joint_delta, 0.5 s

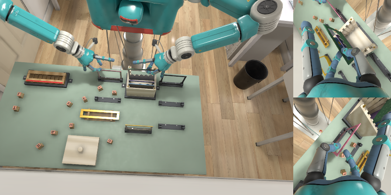R joints 94 68 -120 135 83 -18 76, 302 -150 130, -1 58 -82, 100 1 0, 13, tips 0 -13 123, 96 0 109, 0 13 123, -96 0 109. L joints 98 65 -104 131 96 -27 79, 347 96 206, 4 -59 -81, -100 -2 -3, 0, tips 0 5 122, 86 0 117, 0 -5 122, -86 0 117. Torso joints 503. Base. Camera 804 46 957, -39 6 -92, -5 100 8

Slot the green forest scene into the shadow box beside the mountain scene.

R499500500500497501501501t500501500i500500500m500500499r500500500 L423474455472385574521501t500481485i500500500m500527476r500500500 B500500500
